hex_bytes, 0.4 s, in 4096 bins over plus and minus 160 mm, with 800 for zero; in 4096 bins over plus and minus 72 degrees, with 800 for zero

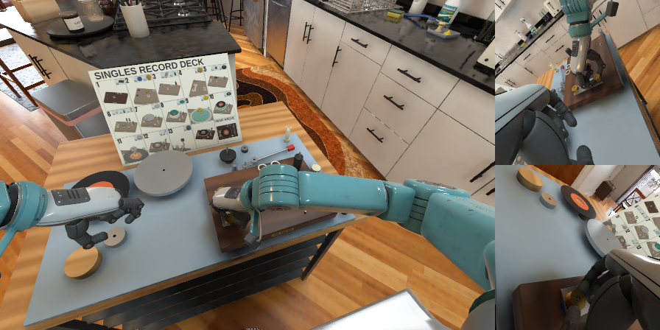R -43 499 259, 0 100 0, -84 1 54, 9, tips 17 30 106, 18 64 107, 7 43 67. L -242 387 179, -1 100 0, -74 0 -68, 19, tips 17 -23 106, 17 -70 108, 6 -44 74. Base. Head -18 49. Camera 561, 0 75 66, 100 0 0

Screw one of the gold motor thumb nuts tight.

80F80080C8078024D6D867FE7BB8057FF846804800800800800800800800800800CDB800800800800800800800800800800800800800800
